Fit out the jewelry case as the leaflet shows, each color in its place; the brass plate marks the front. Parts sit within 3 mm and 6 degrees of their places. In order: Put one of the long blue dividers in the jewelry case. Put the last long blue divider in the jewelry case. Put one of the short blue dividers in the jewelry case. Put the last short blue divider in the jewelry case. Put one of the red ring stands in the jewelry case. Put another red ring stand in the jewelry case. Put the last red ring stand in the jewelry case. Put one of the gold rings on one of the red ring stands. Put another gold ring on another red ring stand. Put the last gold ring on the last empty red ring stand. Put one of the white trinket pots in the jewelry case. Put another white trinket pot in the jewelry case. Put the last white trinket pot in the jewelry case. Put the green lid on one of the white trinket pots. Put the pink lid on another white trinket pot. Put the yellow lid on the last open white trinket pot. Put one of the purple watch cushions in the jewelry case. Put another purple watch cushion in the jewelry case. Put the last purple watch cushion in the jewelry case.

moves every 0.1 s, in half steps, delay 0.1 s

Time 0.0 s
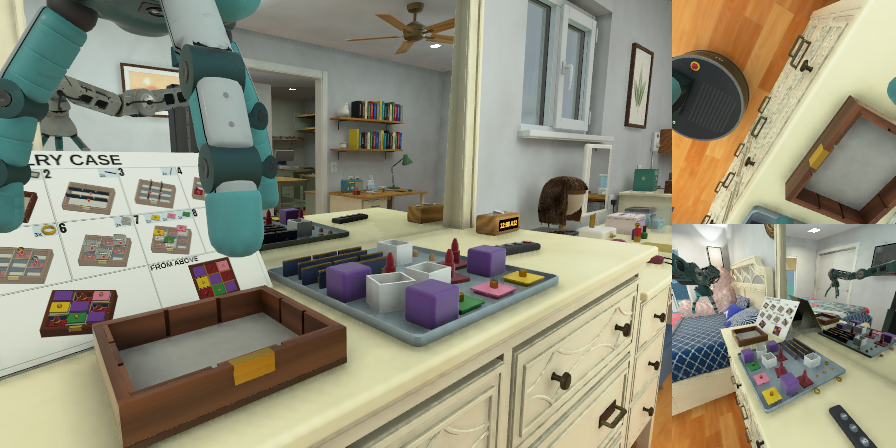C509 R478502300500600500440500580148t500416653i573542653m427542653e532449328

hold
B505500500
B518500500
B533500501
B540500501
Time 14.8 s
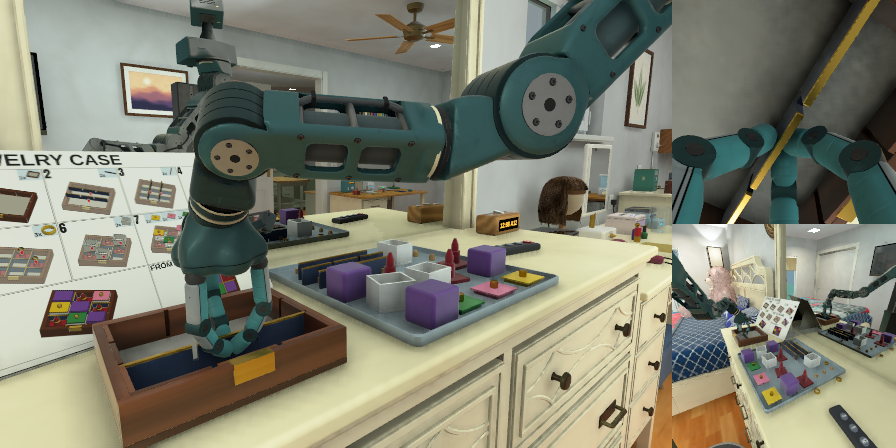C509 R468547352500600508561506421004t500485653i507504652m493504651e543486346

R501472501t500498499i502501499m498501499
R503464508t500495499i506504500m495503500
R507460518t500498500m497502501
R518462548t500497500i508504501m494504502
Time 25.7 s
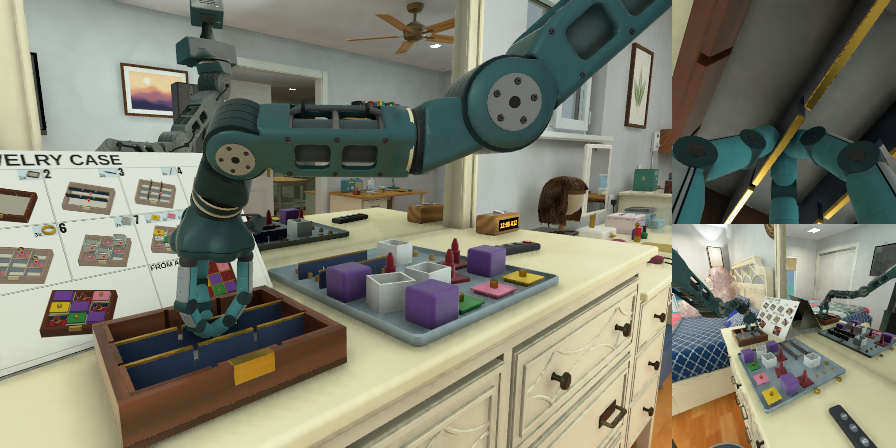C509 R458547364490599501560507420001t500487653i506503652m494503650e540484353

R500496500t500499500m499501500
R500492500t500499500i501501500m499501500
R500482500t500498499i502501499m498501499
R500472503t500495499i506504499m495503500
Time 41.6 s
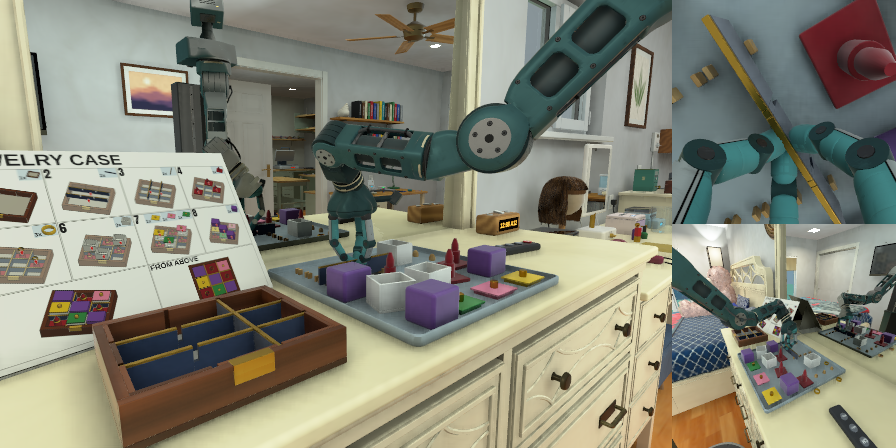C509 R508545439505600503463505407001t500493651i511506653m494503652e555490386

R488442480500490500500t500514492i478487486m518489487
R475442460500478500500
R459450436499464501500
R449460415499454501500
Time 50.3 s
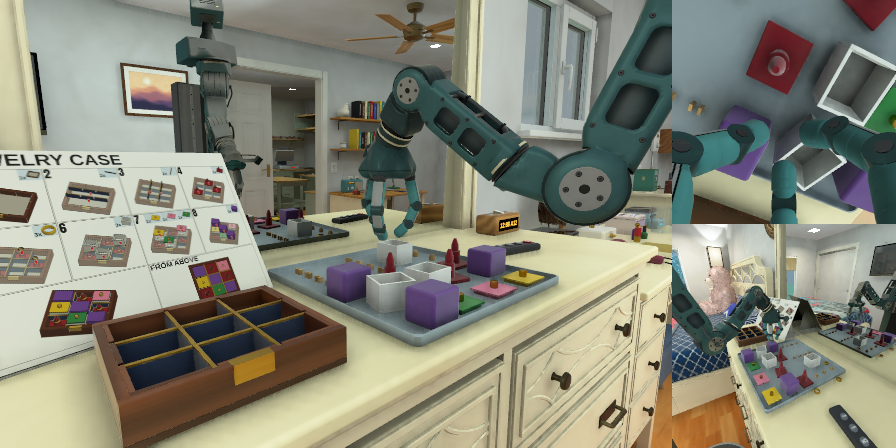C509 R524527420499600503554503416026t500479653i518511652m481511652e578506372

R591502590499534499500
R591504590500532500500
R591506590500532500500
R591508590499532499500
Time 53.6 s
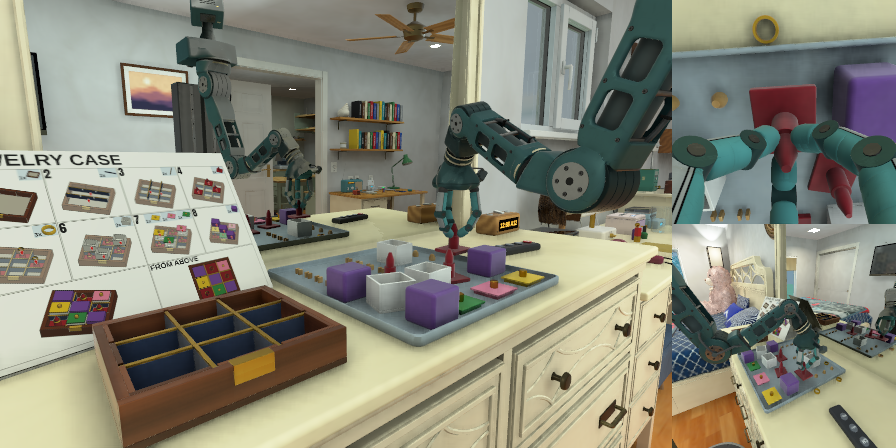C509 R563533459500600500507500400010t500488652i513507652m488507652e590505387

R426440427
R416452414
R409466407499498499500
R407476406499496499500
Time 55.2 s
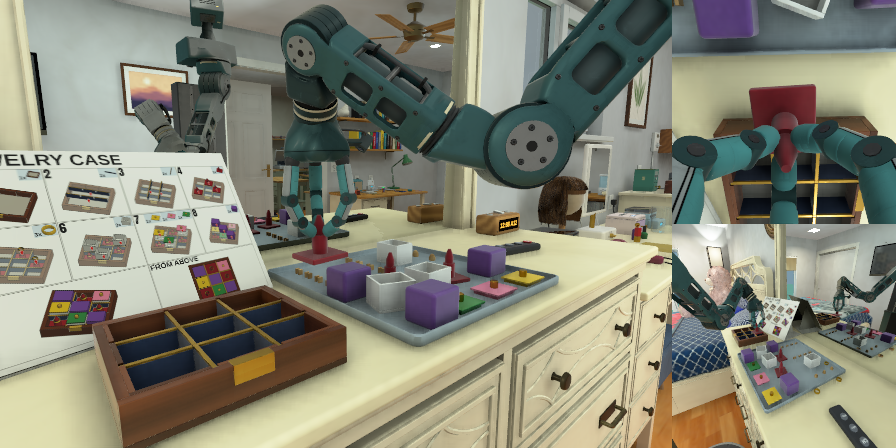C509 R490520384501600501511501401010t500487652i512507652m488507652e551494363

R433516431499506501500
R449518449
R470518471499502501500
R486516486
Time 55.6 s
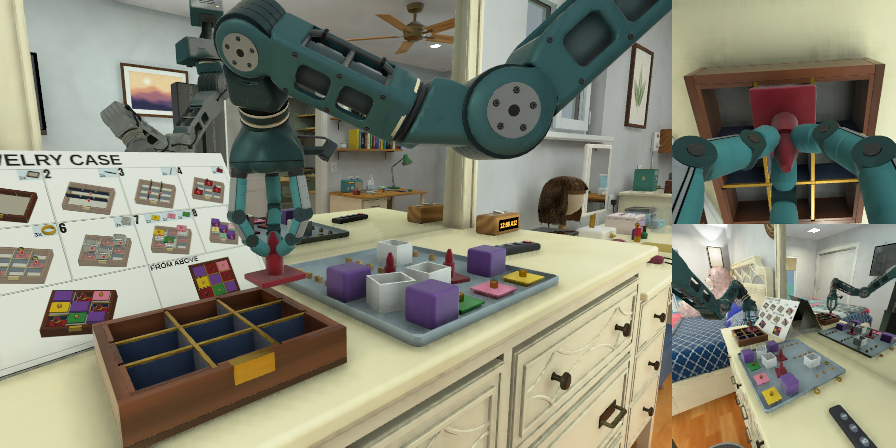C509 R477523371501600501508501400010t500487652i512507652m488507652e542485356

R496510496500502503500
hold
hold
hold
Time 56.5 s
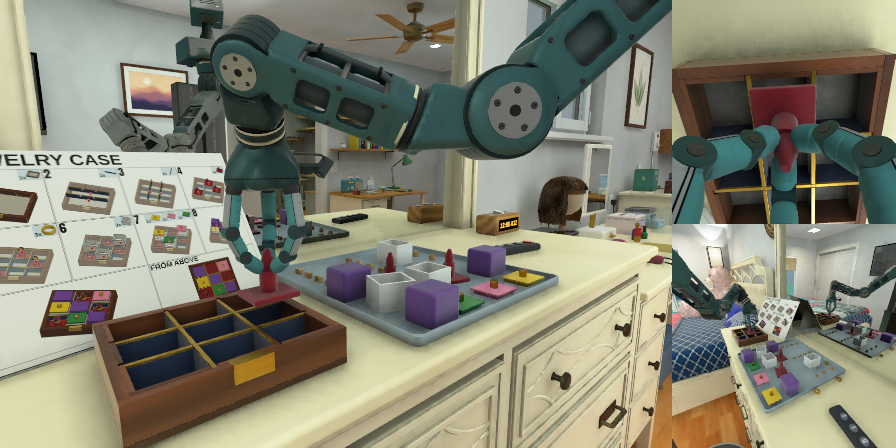C509 R476529370500600498508498400010t500487652i512507652m488507652e542486355

R500524500
R500524500
R500526500
R500526500
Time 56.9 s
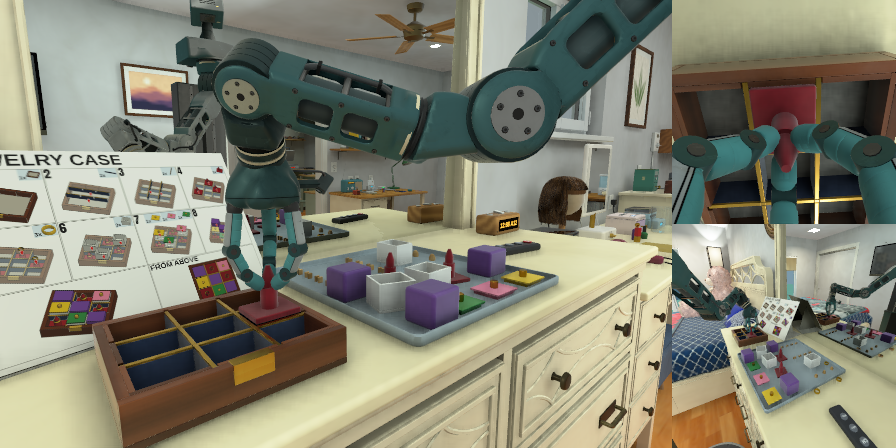C509 R476535370500600498507498400010t500487652i512507652m488507652e543487356

R500528500
R500526500
R503522500
R500516500
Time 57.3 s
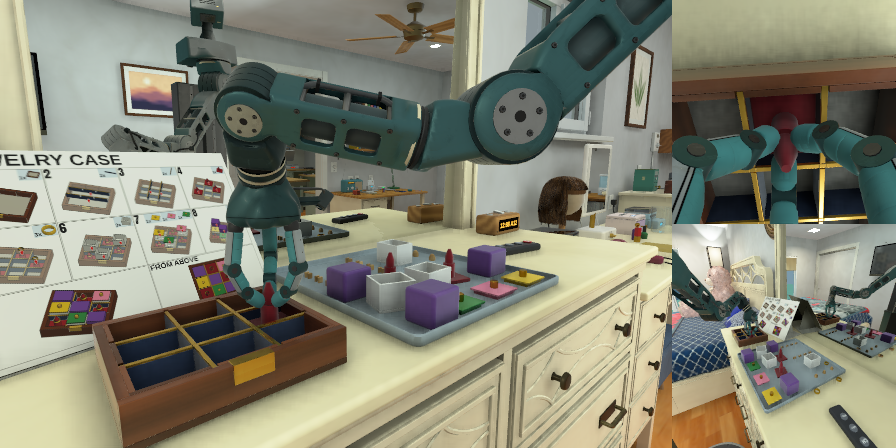C509 R476540370500600498508498400010t500487652i512507652m488507652e543487356

R500510500
R500504500
hold
hold
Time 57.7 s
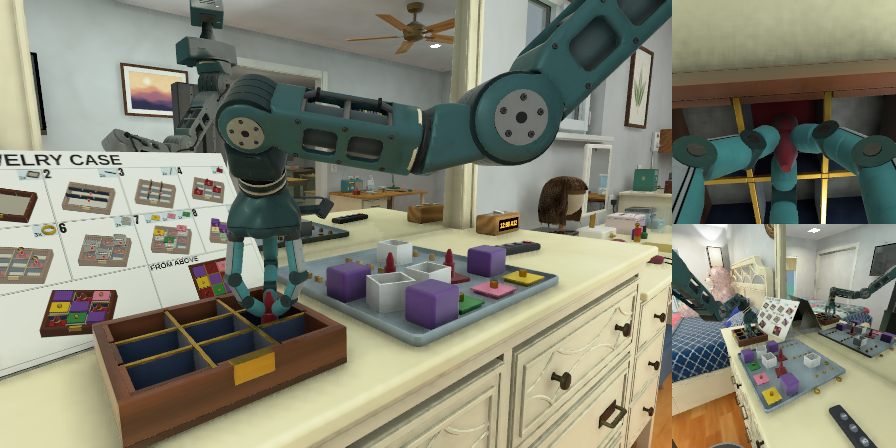C509 R476542370500600498507498400010t500487652i512507652m488507652e543487355

hold
Rt500506497i492495496m508496496
R501496501t500499500i499500500m501500500
R501494501i501500500m499500500
R500492500t500499500i501501500m499501500
R500484500t500498499i502501499m498501499
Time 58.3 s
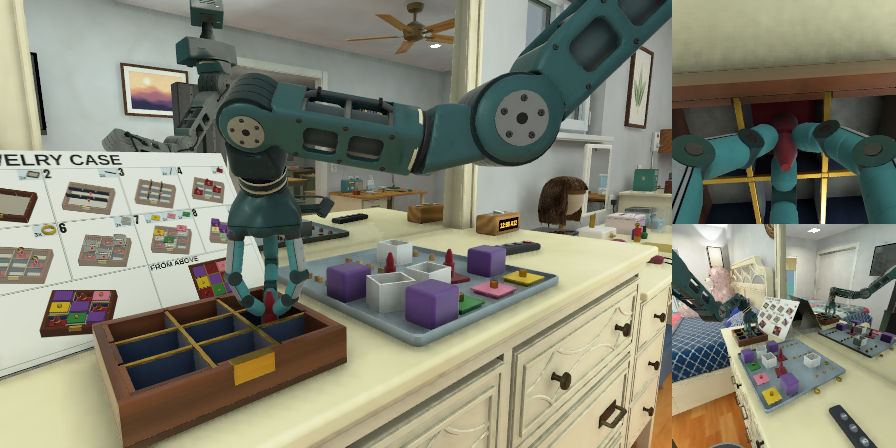C509 R476542370500600498508498400014t500486652i514508652m487508653e544487356

R500474500i502501499m498501499
R501462501t500494500i505503500m495503500
R504456504i503502501
R520458517500496500500
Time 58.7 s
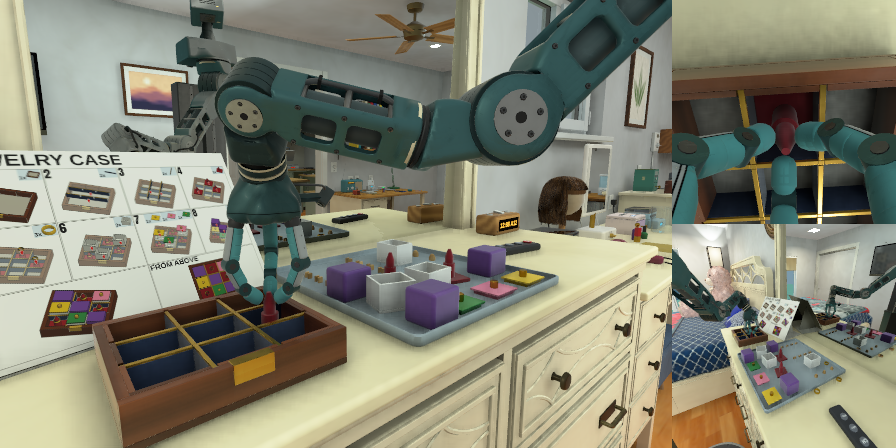C509 R476537370500600498508498400019t500483652i516509652m485509652e543487356

R540464533500492500500
R565472551499488499500
R582478567500488500500
R594486576501488499500
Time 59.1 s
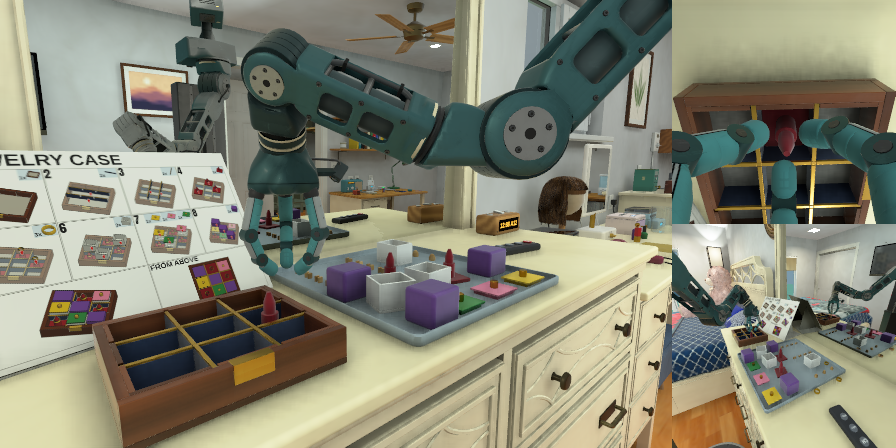C509 R484529376499600498512498401026t500479652i518511653m481511652e549492359

R597492578501488499500
R597496578501490499500
R597498578501492499500
R597498578501492499500
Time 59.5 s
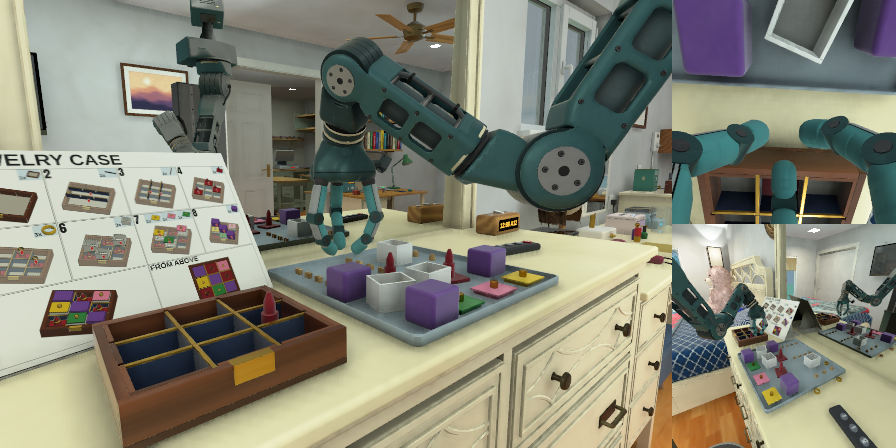C509 R504527393499600498521499402026t500479652i518511653m481511652e564501365

R597500578
R597502578501496499500
R597502578
R595504577
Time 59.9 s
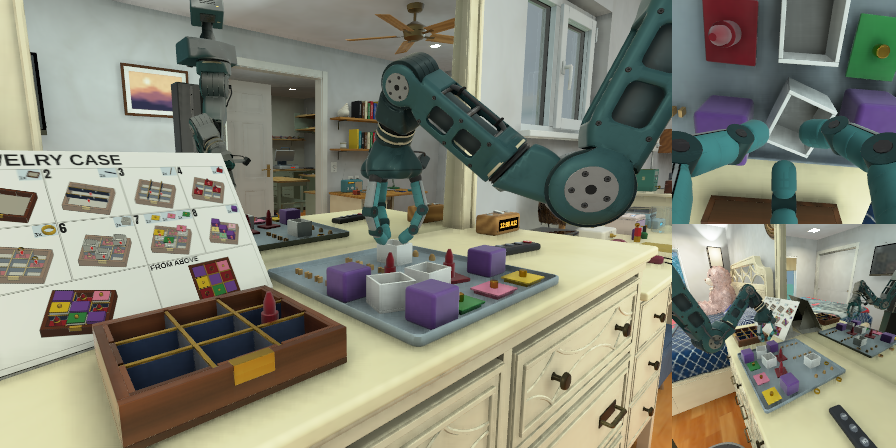C509 R524527409500600499525499403026t500479652i518511653m481511652e577506369

R595508577
R589512572501502499500
R579514565
R563516552503502500500
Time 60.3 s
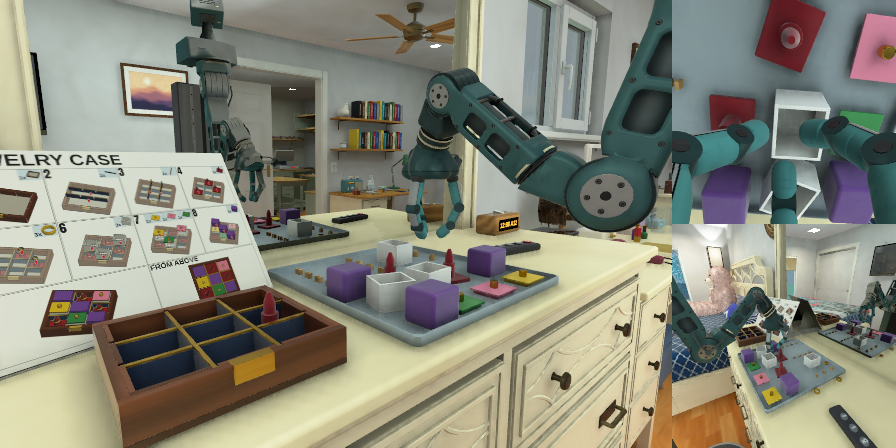C509 R543528425500600499525499403026t500479652i518511653m481511652e587508372

R548520540
R529522522
R512520508
R501510501
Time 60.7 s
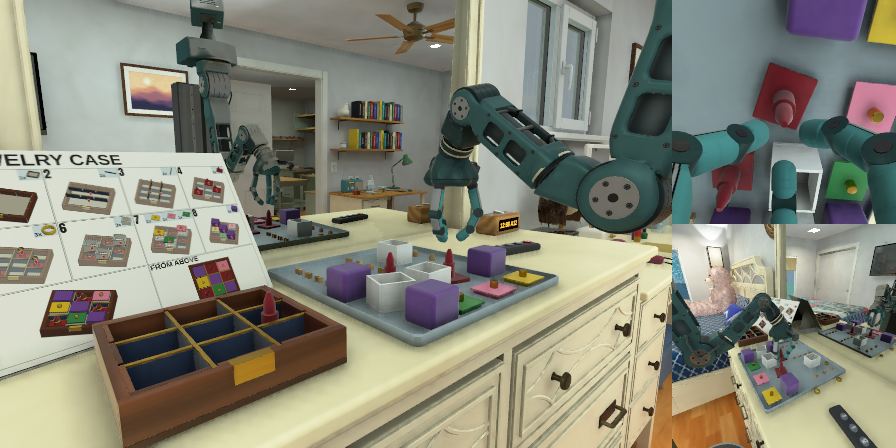C509 R554532434500600500524500403026t500479652i518511653m481511652e592509372

hold
R500500500
hold
R500504500
R500520500
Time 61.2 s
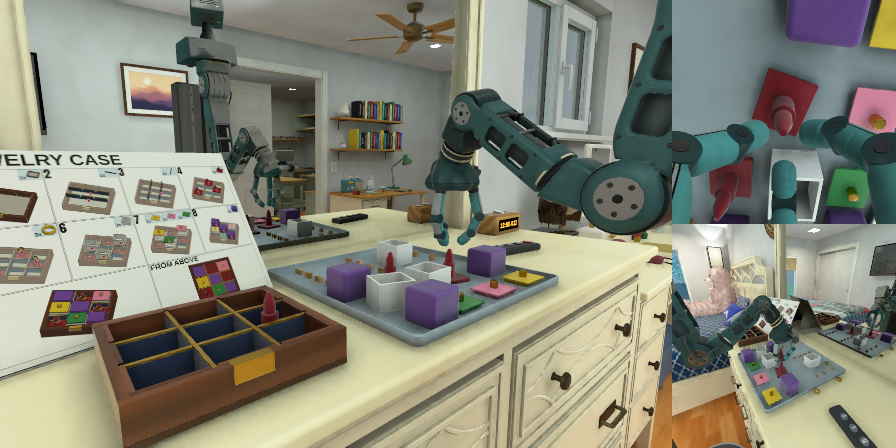C509 R554534434500600500524500403026t500479652i518511653m481511652e592509371

R500538500
R500544500
R500538500t500502500i497499500m502499500
R500526500t500504500i496497500m504498500
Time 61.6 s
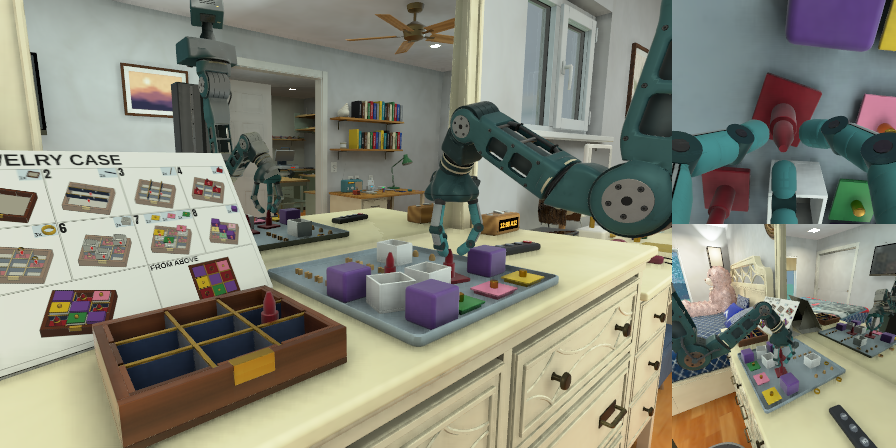C509 R554540434500600500524500403026t500479652i518511653m481511652e594510369

R500514500t500504500i495497500
Rt500504500i495497500m504498500
Rt500504500i495497500m504498500
Rt500504500i495497500m504498500
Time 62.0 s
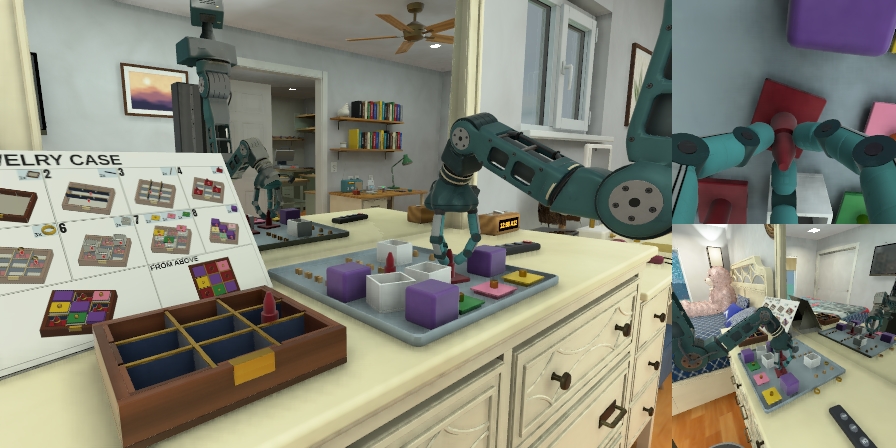C509 R554544434500600500524500403016t500483652i514508653m485509652e595510368

Rt500499500i499500499m502499500
Rt500504498i493496496m506496497
R500502500500498500500t500510495i487492492m512493493
Rt500514493i483490489m516491489
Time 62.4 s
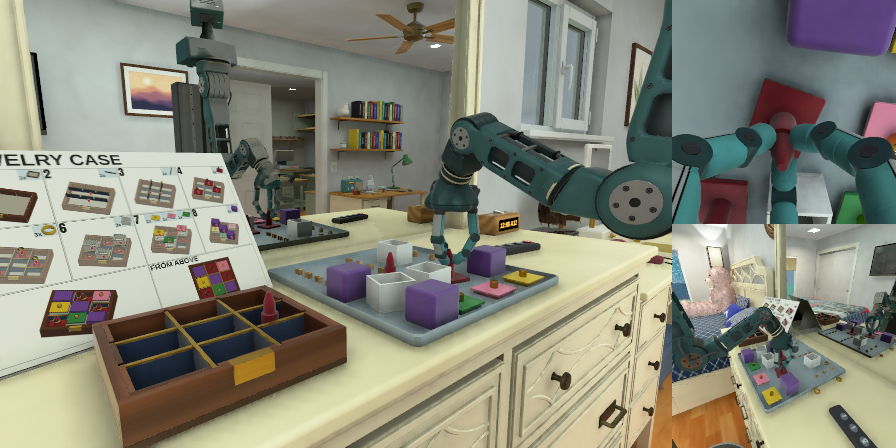C509 R554544434500600500524500403011t500485652i511506653m487507652e595510368

R500500500t500509496i489493494m511494494
R500496500
R500488500
R500476500m510494494
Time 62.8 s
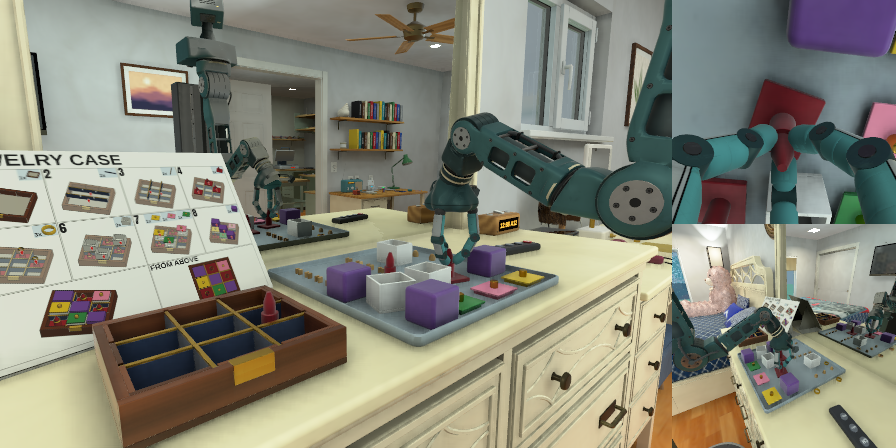C509 R554543434500600500525500403011t500486652i511506652m488507652e595510368

R500454500
R496436499
R481432488500498500500
R464436474500494500500i488493493m511493494
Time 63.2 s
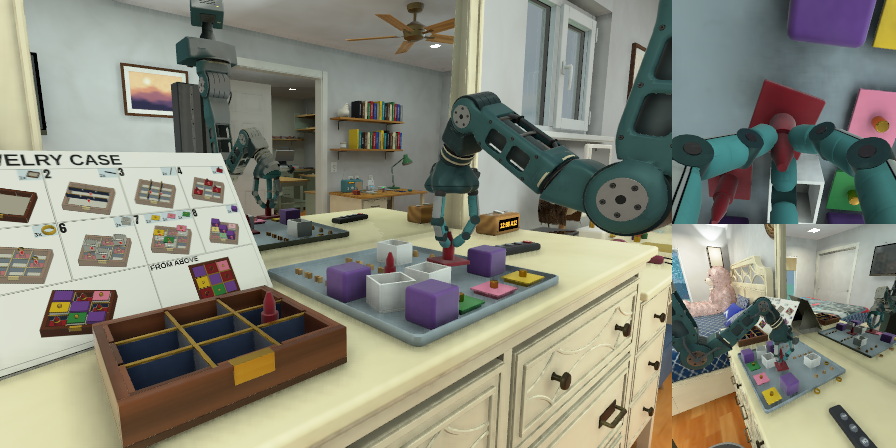C509 R554533434500600501525501403011t500486652i511506652m488507652e593509370

R440444453499490499500t500510495i487492492m512492493
R417454437499486499500t500509496i488493493m511493494
R401466424500482500500i489493494m510494495
R395476419500482500500t500510495i488492492m511493493
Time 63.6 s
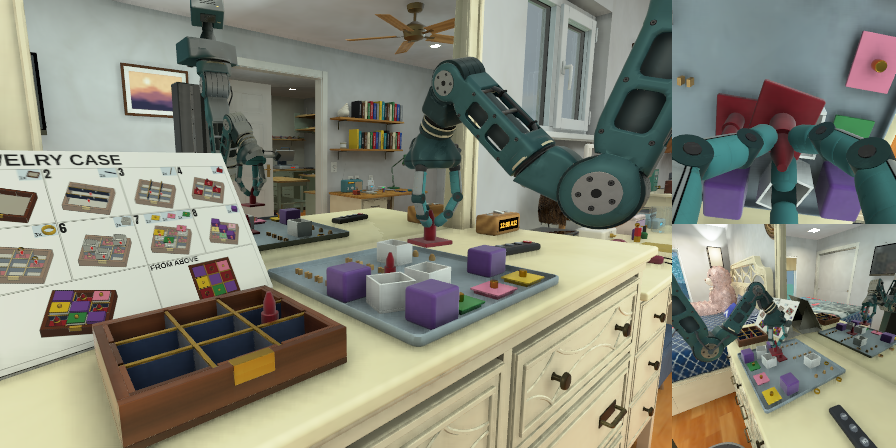C509 R540522423500600501533501406011t500486652i511506652m488507652e585507374

R393484418499484499500t500509496i489493494m510494495
R395488419497486500500t500510495i488492493m511493493
R395494419499486501500t500509496i490493494m510494495
R395496419499488501500t500510495i488492493m511493493
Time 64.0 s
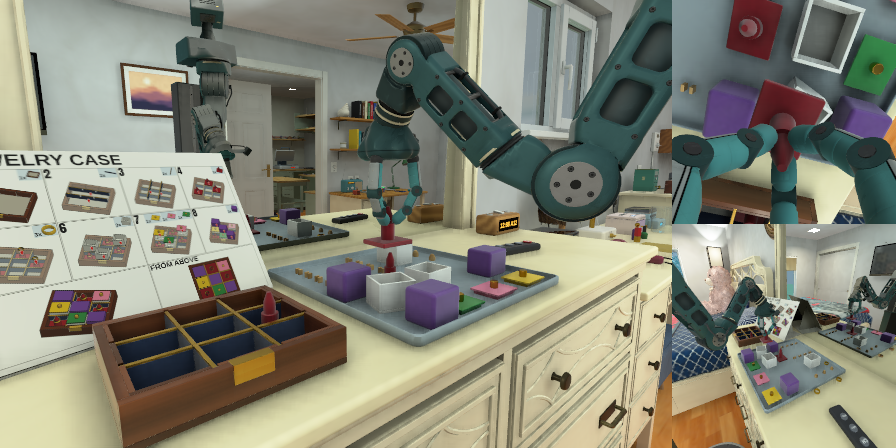C509 R518519406501600500543500410011t500486652i511506652m488507652e573504371

R393498418499490501500t500511494i486491491m513492492
R392500419499494501500t500513493i485490490m514491491
R395502419499496501500i485490490m514491491
R395502419t500512494i485490491m514491492
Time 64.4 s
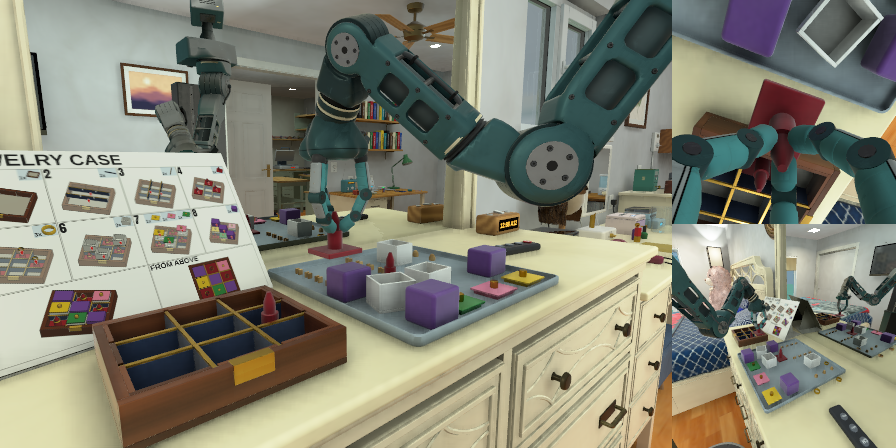C509 R495519389501600500549500413010t500486652i511506652m488507652e560499365

R395504419i485490491m514491492
R394504420
R402506426i485490491m514491492
R412510433500502503500i485490491m514491492
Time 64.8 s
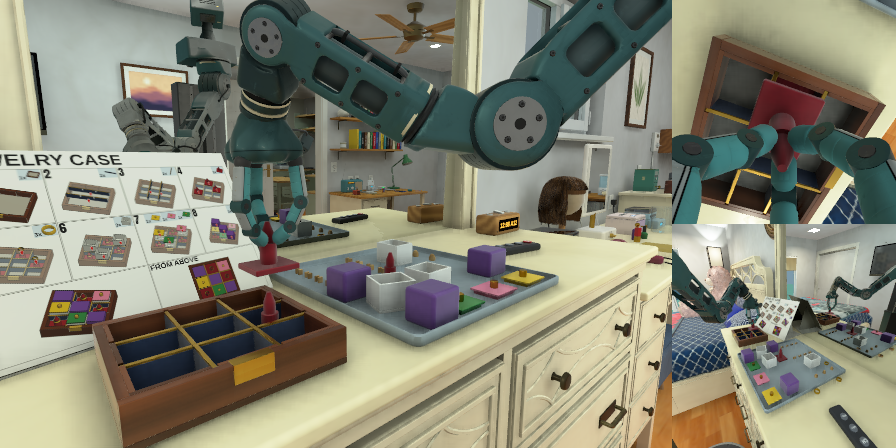C509 R474520372501600500549500413010t500486652i511506652m488507652e545488358

R431514448i485490490m514491491
R450516463500504503500i486490490m514490491
R471518481i486490490m514490491
R488518492i486490491m514490491
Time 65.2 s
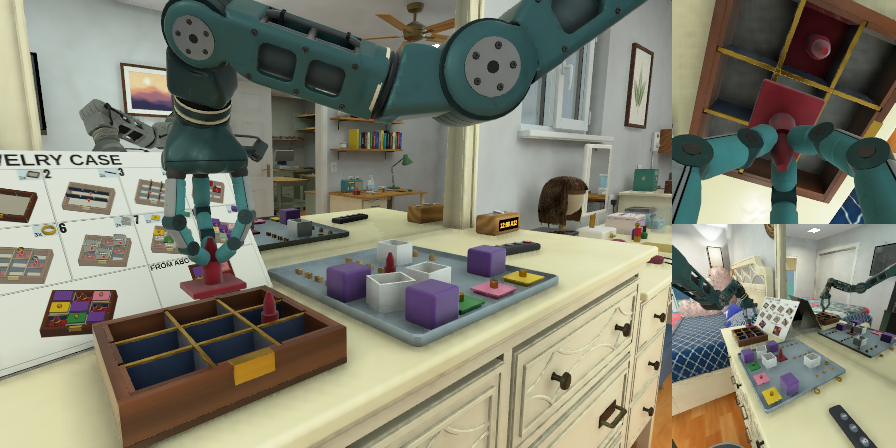C509 R460523361501600500547500412010t500486652i510506652m488507652e534476352

R497512500t500511495i488491493m511492493
Rt500509496i491493495m509493495
Ri491493495m509493495
Ri490492494m509493495
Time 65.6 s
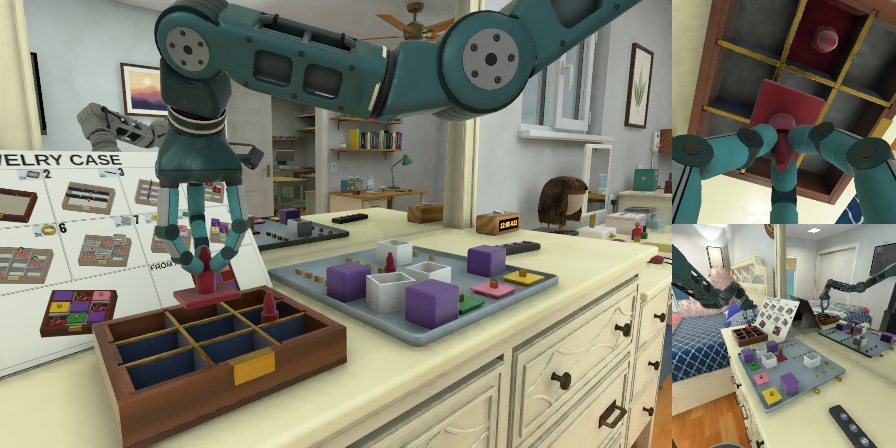C509 R459525361500600500547500412011t500485652i511506652m488507652e533475351

Ri490492494m509493495
R501498501i490492494m509493495
Ri490492494m509493494e499508501
Ri490492494m509493494e497514500
R500498500i491492494m509493494e494520500
Ri491492494m509493495e494522500
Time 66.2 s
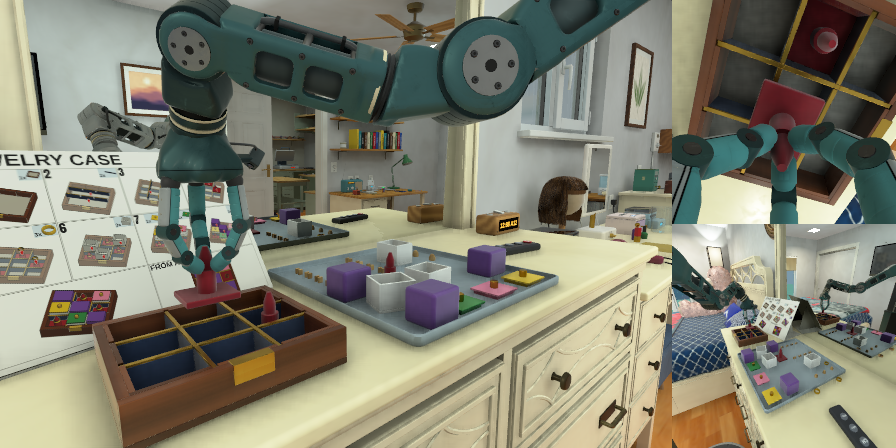C509 R460525361500600500547500412011t500485652i511506652m488507652e533477351

Ri491492494m509493495e493526499
Ri491492494m509492495e492528500
Ri491492494m509492494e492528500
Ri491492494m509492494e492526500
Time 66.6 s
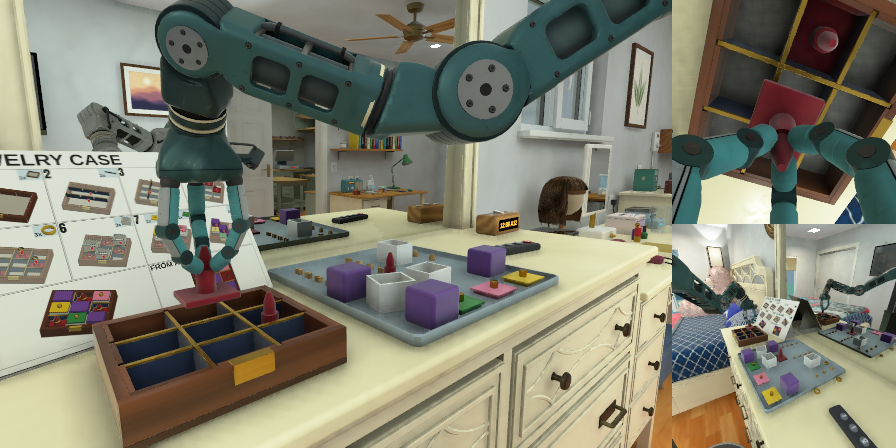C509 R459525361500600500547500412011t500485652i511506652m488507652e532482351

Ri491492494m509492494e492524500
Ri491492494m509492495e492524500
Ri491492494m509492495e490524499
R500500500i491492494m508492495e489524500
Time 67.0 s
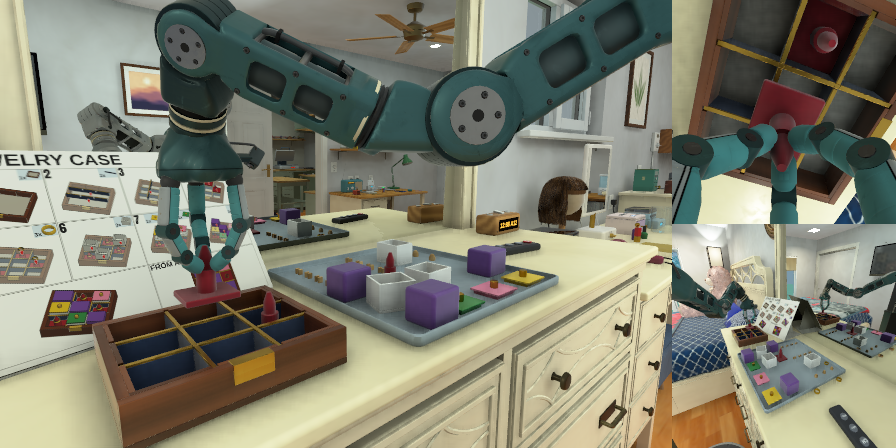C509 R460525361500600500547500412011t500485652i511506652m488507652e531488351

Ri491492494m509492494e489524500
R500500500i491492494m509492494e492518500
Ri491492494m508492494e494512500
Ri491492494m508492495
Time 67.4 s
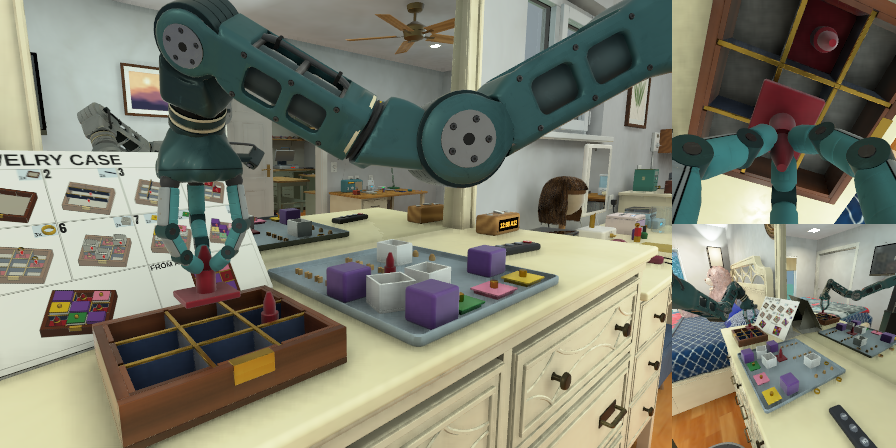C509 R459525361500600500547500412011t500485652i511506652m488507652e529493351

Rt500510495i491492494m508492495
Ri491492494m508492495
Ri491492494m508492495
Ri491492494m508492495
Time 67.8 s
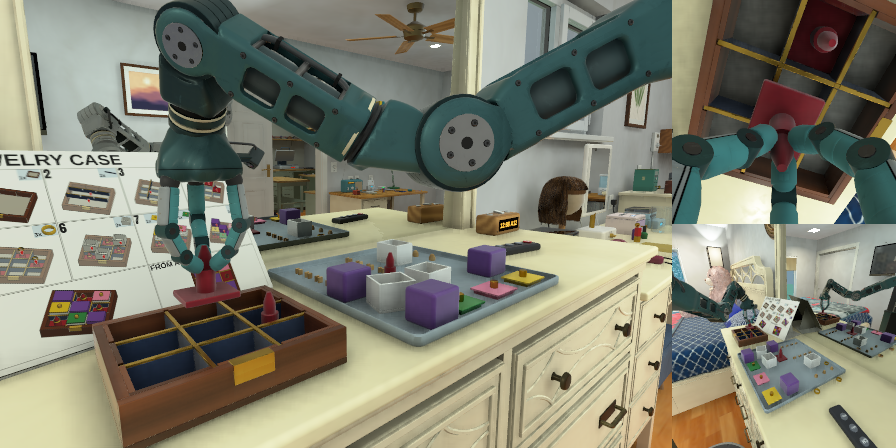C509 R459525361500600500547500412011t500486652i511506652m488507652e528493351

Ri491492494m508492495
Ri492492494m508492495
R500494497i492492494m508492495
R500486489i492492495m508492495
R498482468i492492495m508492495
R496484446i492492495m508492495
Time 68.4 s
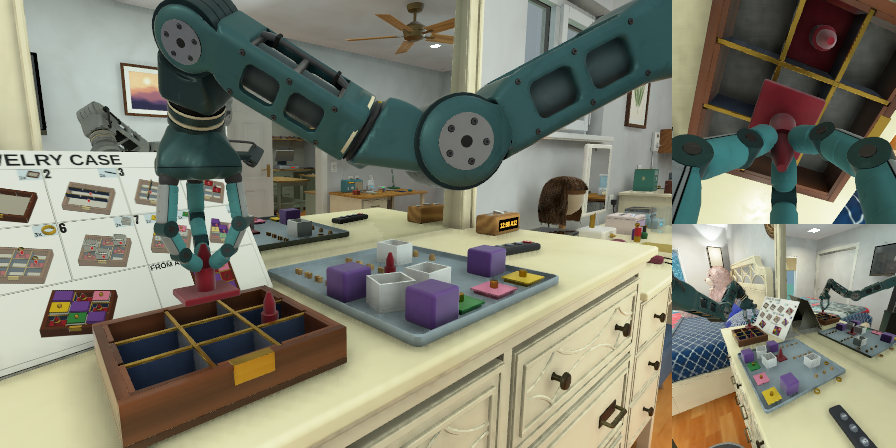C509 R459524360500600500547500412011t500486652i511506652m488507652e528493350

R495490424499500499500i491491495m508492495
R495498410i491491495m508492495
R495506415i492491495m508492495
R494514434499500501500i492491494m508492495
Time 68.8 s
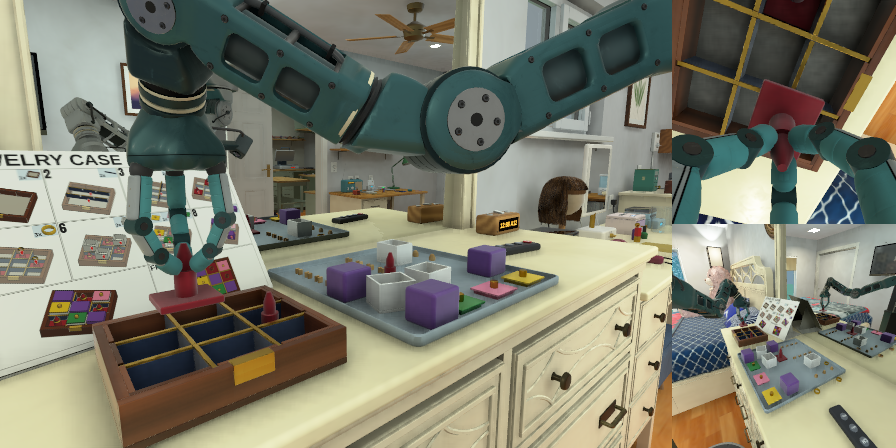C509 R459521346500600500547499412011t500486652i511506652m488507652e527488342

R496518460i492491494m508492495
R500518483i492491494m508492495
R500512497i492492495m508492495
Ri492492495m508492495
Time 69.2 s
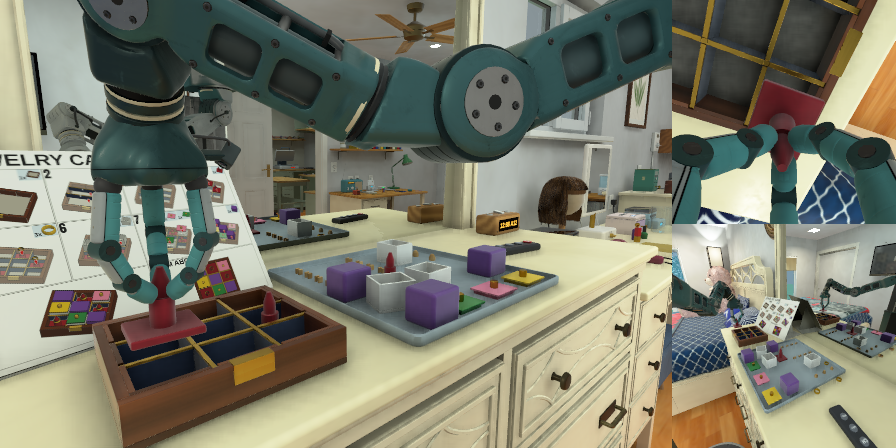C509 R458525336500600499547499412011t500486652i511506652m488507652e527486337

Ri492492495m508492495
Ri492491495m508492495
Ri492491495m508492496
R500510500503500497500i492491494m508492495
R499520499504498493500i492491494m508492495
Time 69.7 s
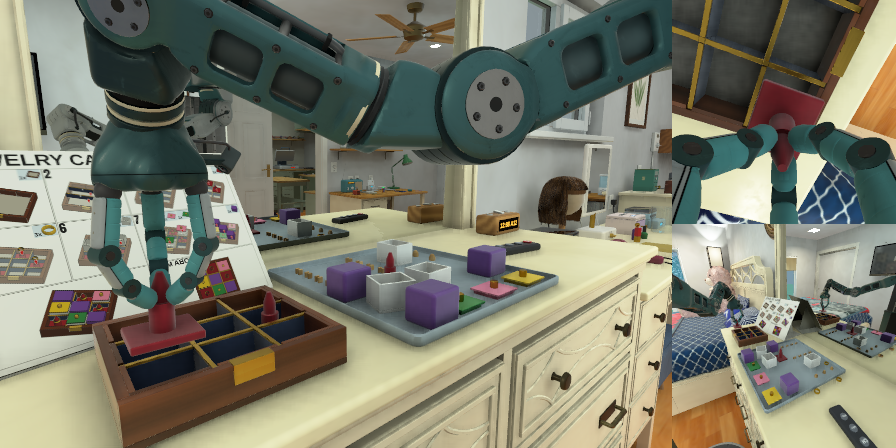C509 R458526336500600499547499412011t500486652i511506652m488507652e527487337

R499526499i492491495m508492495
R499528499501500499500i492491495m508492495
R500528500i492491495m508492495
R500522500i492491495m508492495
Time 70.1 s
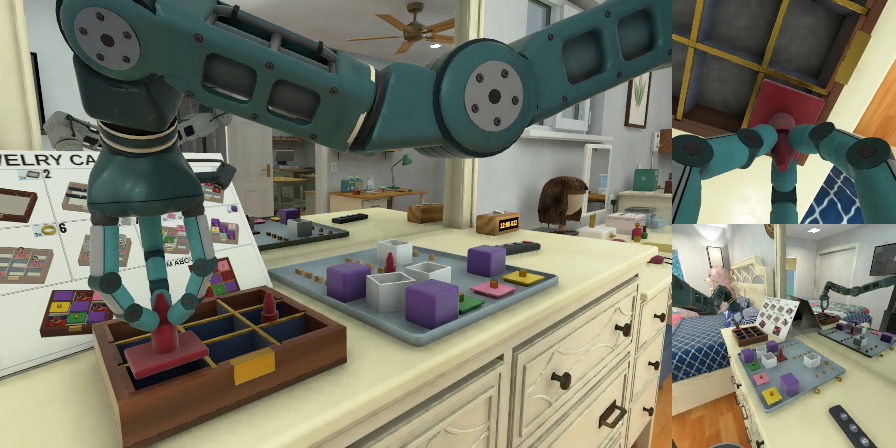C509 R457532336503600501548500412011t500486652i511506652m488507652e527485337

R501522501t500511495i492491495m508492495
R501524501i492491495m508492495
R500528500i492491495m507492495
R500530500i492491494m508492495
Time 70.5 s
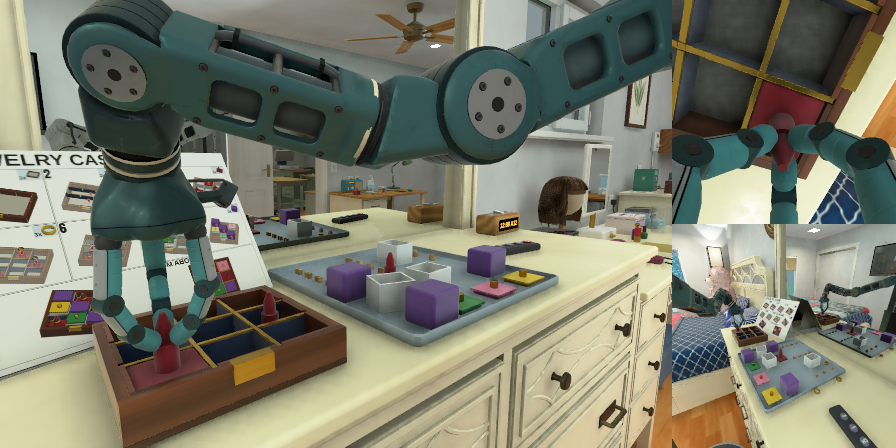C509 R458536336503600501548500412011t500486652i511506653m488507652e527487337

R500528500i492491494m508492495
R503524500i492491494m508492495
R500516500i492491495m507492495
R500510500i492491495m507492495
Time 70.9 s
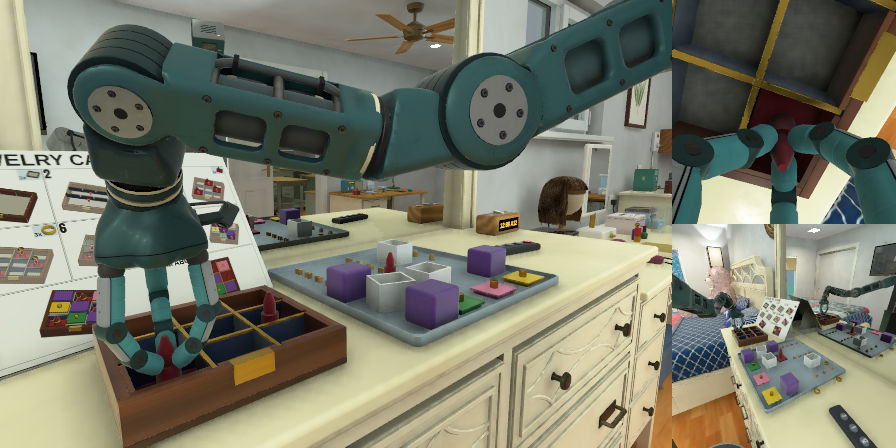C509 R458542336503600501548500412011t500486652i511506652m488507652e528488337

Ri492491495m507492495
Ri492491494m507492495
Ri492491494m507492495
Rt500511494i491491494m508491495
R500502500t500510495i492492495m507492496
Rt500504498i497497498m503497498
R500500500t500499500i501500500m499500500
R500498500t500499500i501501500m499501500
R500494500t500498500i502501500m498501500
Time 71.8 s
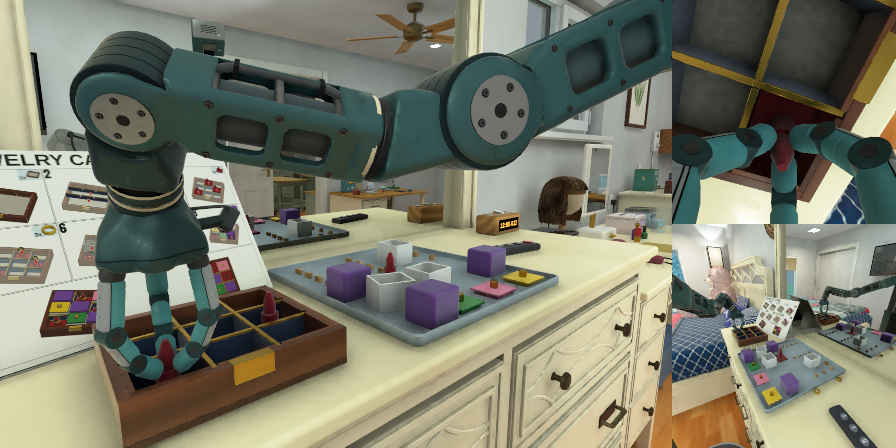C509 R458542336503600501548500412013t500484652i512507653m486508652e528488337

R500484500t500498500i502501500m498501500
R500474500t500495500i505503500m496502500
R500462500t500496500i505503500
R503452503
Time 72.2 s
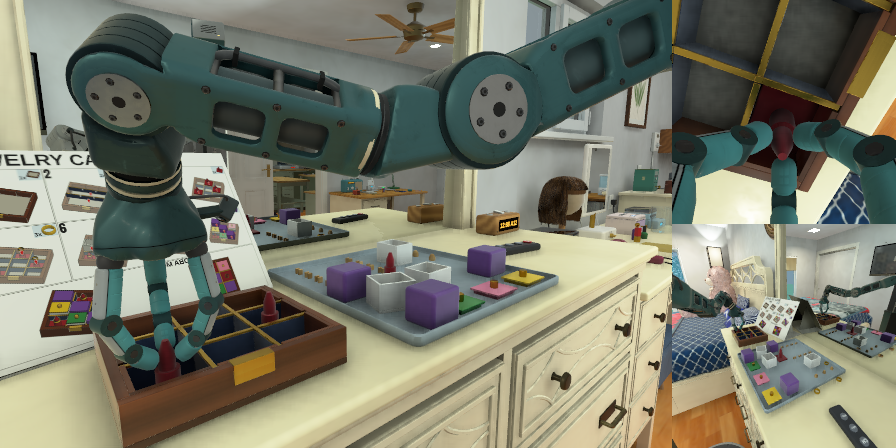C509 R458539336503600501548500412021t500480652i515509653m484509652e528488337

R512456517500498503500
R526466536502498504500i501501500
R544476561502496507500
R560478582502494507500
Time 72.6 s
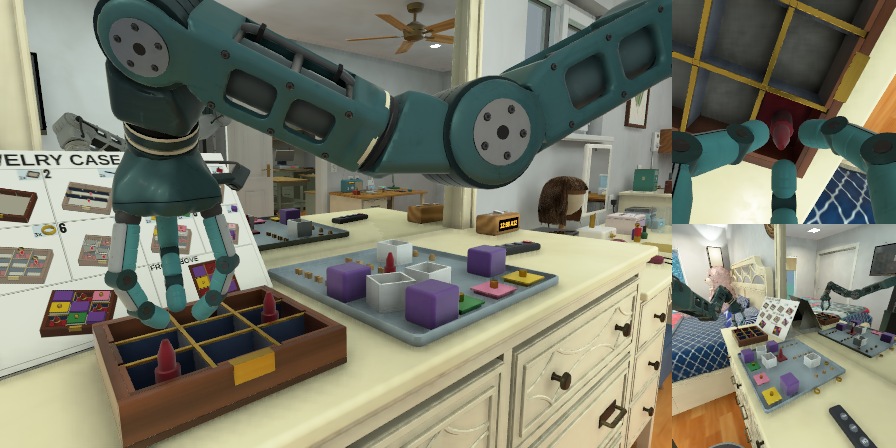C509 R461530341500600502549502413025t500479652i518510653m482510652e530492339

R571486596502496507500m499500500
R576490603502496507500
R574494604503498506500
R574496604502498504500
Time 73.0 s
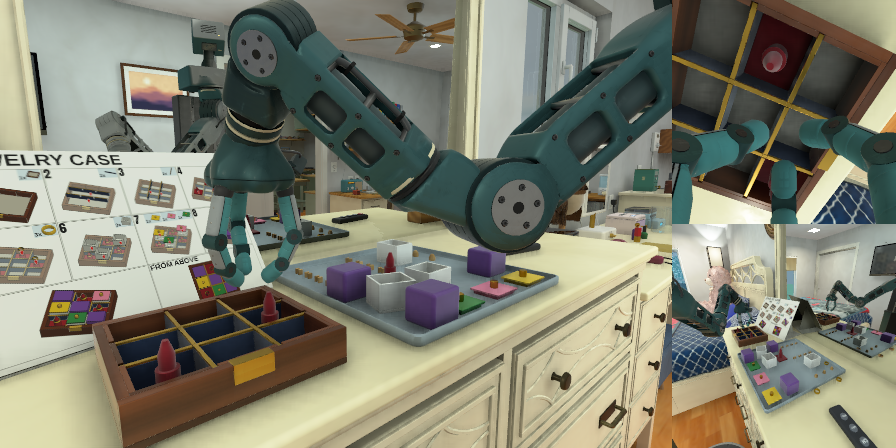C509 R477527363493600503551506414026t500479652i518511653m481511652e542511351

R574498604501500501500
R576500606501502501500
R574500604500504500500
R573502603499504499500
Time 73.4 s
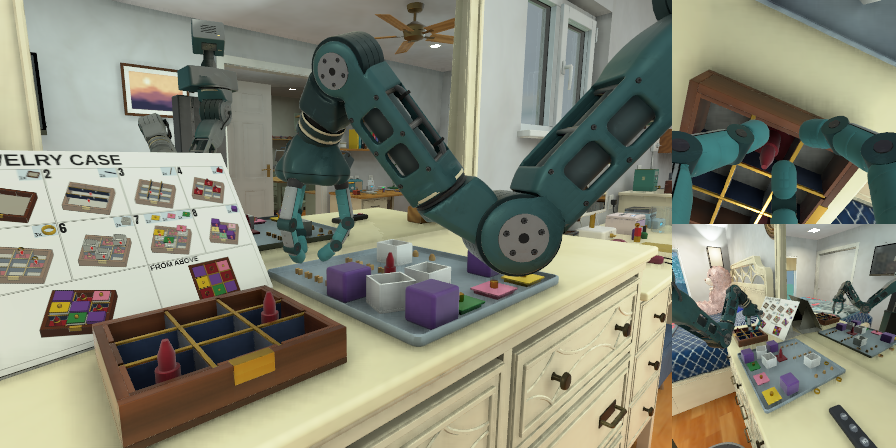C509 R491526382491600503551507414026t500479652i518511653m481511652e549518360

R573502603500506497500
R573504603498506496500
R573506603498508493500
R572508602498508493500
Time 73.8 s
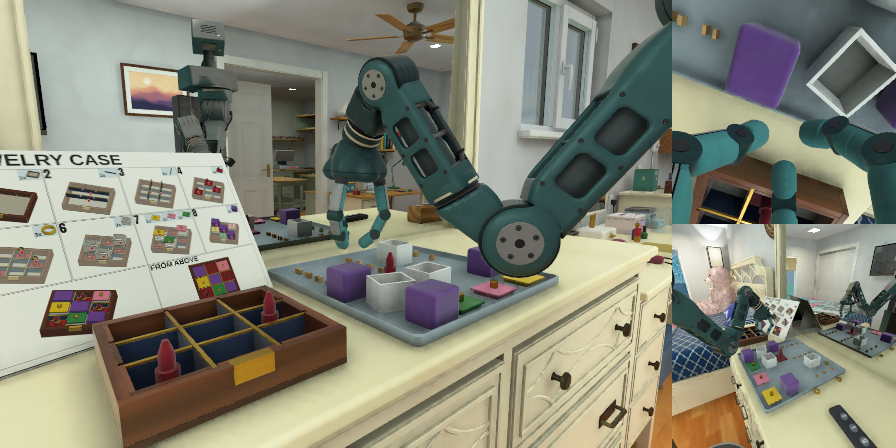C509 R506527404493600502547505412026t500479652i518511653m481511652e557522372

R569510596498508493500
R561512586498508493500
R551516571500506492500
R538518553500504494500
